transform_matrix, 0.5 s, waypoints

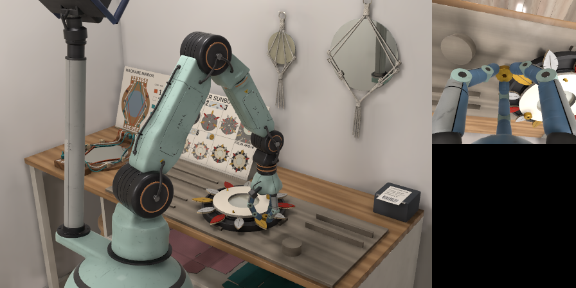R 372 -101 101, 0 -1 -100, 36 93 -1, 21, tips 0 -17 146, 16 9 146, -17 10 146. Base. Camera -857 -932 950, 71 59 -38, 64 -77 -2
matrix: -0.933 0.360 -0.001 0.372 0.360 0.933 -0.008 -0.101 -0.002 -0.007 -1.000 0.101; gripper: 0.021; thumb: 0.000 -0.017 0.146; index: 0.016 0.009 0.146; middle: -0.017 0.010 0.146
base: 0.000 0.000 0.000

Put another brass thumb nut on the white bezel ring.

matrix: -0.887 -0.461 -0.003 0.384 -0.461 0.887 -0.003 -0.035 0.005 -0.001 -1.000 0.106; gripper: 0.006; thumb: 0.000 -0.008 0.142; index: 0.005 0.003 0.140; middle: -0.005 0.003 0.140
